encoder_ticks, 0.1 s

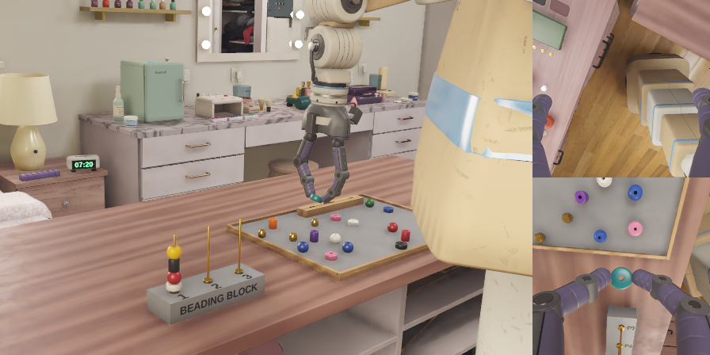R joints 97 63 -111 117 -73 -6 -11, 326 -384 127, 4 1 -100, -90 44 -3, 18, tips 0 -18 146, 0 17 147. L joints 124 23 -123 79 -79 34 -131, 454 280 307, 0 0 -100, 0 -100 0, 126, tips 0 75 146, 0 -74 147. Torso joints 634. Base. Camera 55 604 410, 33 -91 -25, -93 -35 4
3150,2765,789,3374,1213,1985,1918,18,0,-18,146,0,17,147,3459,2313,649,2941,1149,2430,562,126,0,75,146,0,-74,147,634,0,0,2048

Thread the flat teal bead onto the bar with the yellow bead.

3169,2651,774,3401,1219,1936,1861,4,0,-15,145,0,14,146,3459,2314,649,2942,1150,2430,563,126,0,75,146,0,-74,147,634,0,0,2048
